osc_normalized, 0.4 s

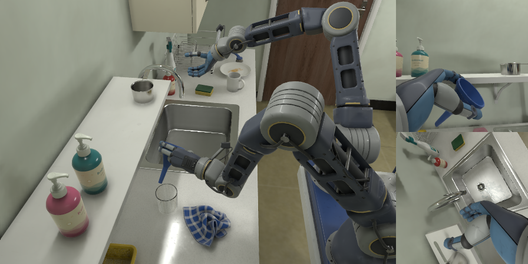R 738 -474 420, 99 3 -11, -9 -28 -96, 61, tips 12 3 104, 18 77 105, 3 76 105, -11 77 102. L 729 -83 326, 57 -72 -40, -78 -31 -54, 66, tips 12 2 105, 20 -78 106, 5 -74 105, -8 -36 46. Camera 560 580 966, 10 -76 -64, -99 -13 0

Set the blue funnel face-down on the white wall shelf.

[0.000, 0.000, 0.000, 0.000, 0.000, 0.000, -0.53, 0.000, 0.000, 0.000, 0.000, 0.000, 0.000, 0.000, 0.000, 0.000, 0.000, 0.000, 0.000, -0.038, 0.026, 0.175, 0.414, -0.185, -0.031, -0.26, 0.000, 0.000, 0.000, 0.000, 0.000, 0.000, 0.000, 0.000, 0.000, 0.000, 0.000, 0.000]
